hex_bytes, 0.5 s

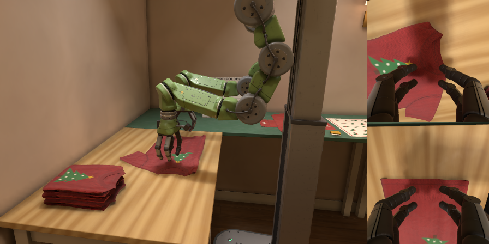R 4 404 1321, 0 100 0, 99 0 -17, 47, tips 19 -31 146, 18 31 146, -18 31 146, -18 -32 146. L -57 405 967, 0 100 0, -45 1 -89, 45, tips 18 30 146, 18 -30 146, -18 -30 146, -18 31 146. Base. Camera 467, 0 27 96, 100 1 0

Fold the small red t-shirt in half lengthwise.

80470A846800800800A1980080080080080080080080080080080080070E8418487FB802C84A49800800800800800800800800800800800800800800800
